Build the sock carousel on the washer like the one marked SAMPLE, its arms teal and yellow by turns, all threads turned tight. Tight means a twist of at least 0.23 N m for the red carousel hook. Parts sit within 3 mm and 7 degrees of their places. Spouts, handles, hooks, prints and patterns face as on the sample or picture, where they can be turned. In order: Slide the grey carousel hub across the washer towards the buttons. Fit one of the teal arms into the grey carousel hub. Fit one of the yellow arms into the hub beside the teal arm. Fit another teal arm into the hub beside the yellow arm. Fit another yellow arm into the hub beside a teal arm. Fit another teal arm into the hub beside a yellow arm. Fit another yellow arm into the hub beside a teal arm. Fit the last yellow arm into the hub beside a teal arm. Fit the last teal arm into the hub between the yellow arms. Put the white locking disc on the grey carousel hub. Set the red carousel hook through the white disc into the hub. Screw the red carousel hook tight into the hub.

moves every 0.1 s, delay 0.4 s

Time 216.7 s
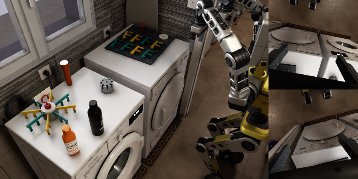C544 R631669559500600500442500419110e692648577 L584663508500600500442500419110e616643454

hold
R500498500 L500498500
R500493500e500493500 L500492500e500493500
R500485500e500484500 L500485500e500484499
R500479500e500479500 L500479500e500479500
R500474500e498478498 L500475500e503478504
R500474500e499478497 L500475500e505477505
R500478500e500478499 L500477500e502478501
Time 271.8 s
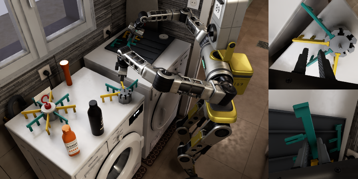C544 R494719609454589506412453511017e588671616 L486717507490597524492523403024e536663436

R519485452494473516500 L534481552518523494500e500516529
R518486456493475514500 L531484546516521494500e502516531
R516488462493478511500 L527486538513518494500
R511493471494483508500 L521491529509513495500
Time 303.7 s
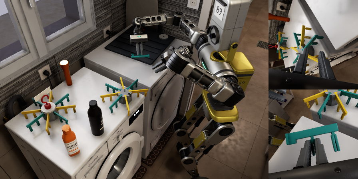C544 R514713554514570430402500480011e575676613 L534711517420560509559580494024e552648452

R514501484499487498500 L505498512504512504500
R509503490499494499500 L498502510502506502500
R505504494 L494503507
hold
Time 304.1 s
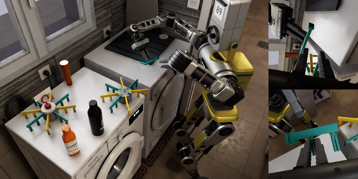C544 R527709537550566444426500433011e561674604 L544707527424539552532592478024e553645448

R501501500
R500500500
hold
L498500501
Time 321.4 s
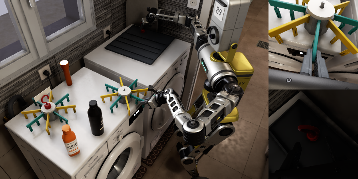C544 R522729679474582551590500545056e602683621 L514737474436565540553500585007e563683383

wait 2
R498504502500500500492
R497508504
R496511505
R496511505
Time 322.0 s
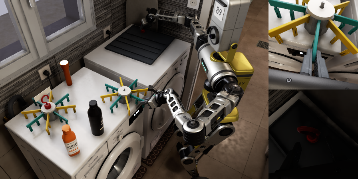C544 R522730680474582551589500545056e601683621 L514737474436565540553500585007e563683383

R496510505
R496510505
R496511506
R497511507500500500460
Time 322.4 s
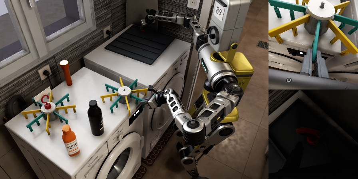C544 R520733681474582551589500545048e599683620 L514737473436565540553500585007e563683383

R498507505500500500460
R500502502500500500460
R500500499500500500490
R500500500500500500490
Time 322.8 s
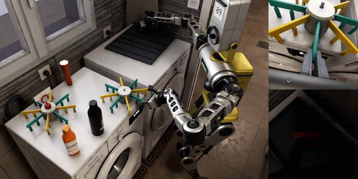C544 R519738684474582551589500545048e595684620 L514737473436565540553500585007e563683383

R500500500500500500490
hold
R501498499
R502495498
R506494494500498500500
R512496489500496500500
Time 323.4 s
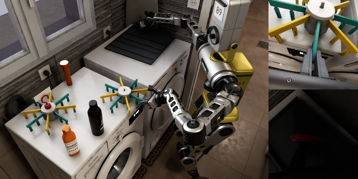C544 R518739685474582551589500545031e594684620 L514737473436565540553500585007e563683383

R520498483500493500500
R526500477500491500500
R530500473500490500500
R531500472499490500500
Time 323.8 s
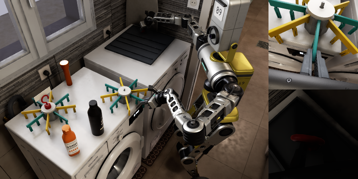C544 R519737683474582551589500546031e596684620 L514737474436565540553500585007e563683383

R528501475499491500500e541499494
R524501478499492500500e534501493
R516502484500494500500
R510503490500496500500
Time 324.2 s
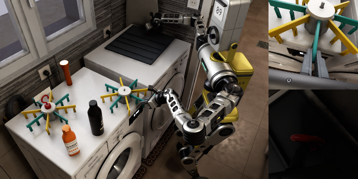C544 R530737674468582548583500556031e614682621 L514737474436565540553500585007e563683383

R505505496
R502505499500500499529
R500504500
R500502500500500500500
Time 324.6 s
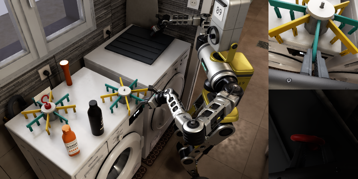C544 R540737665462582544576500565031e628682618 L514737473436565540553500585007e563683383

hold
hold
hold
hold
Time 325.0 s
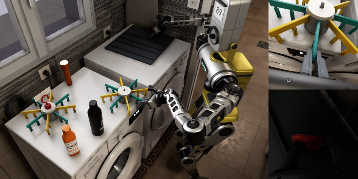C544 R541739664462582543575499566060e630682618 L514737474436565540553500585007e563683383

R499500500499498498500
R500499500497494496500
R500498499496489492500
R501497499494485488500
R501496499492479484500
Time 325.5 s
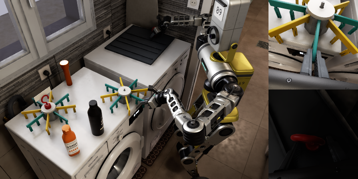C544 R542739664462582543575500566060e630682618 L514737473436565540553500585007e563683383

R502494500491475481500
R501496500490473480500
R499499500490473480500
R498503500491477483500
